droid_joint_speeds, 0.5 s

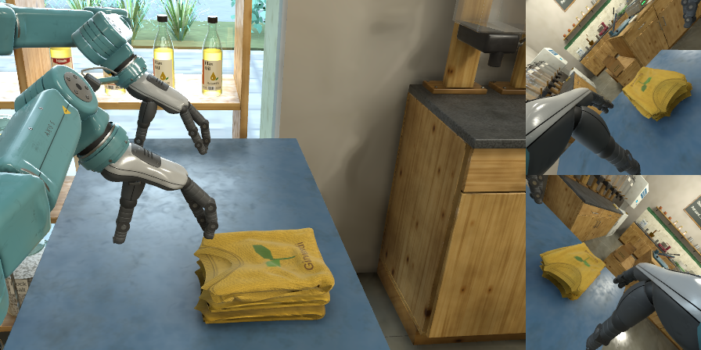R joints 89 45 -80 136 49 -91 81, 436 -131 1012, 5 1 -100, 99 11 5, 96, tips 15 -12 123, 21 106 124, 4 106 125. L joints 85 49 -76 139 47 -93 80, 430 151 1012, 5 0 -100, -100 7 -5, 96, tips 15 12 123, 22 -105 124, 4 -106 126. Torso joints 302. Base. Camera 488 -766 1417, 11 89 -45, 99 -10 5

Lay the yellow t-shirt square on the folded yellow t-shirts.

done
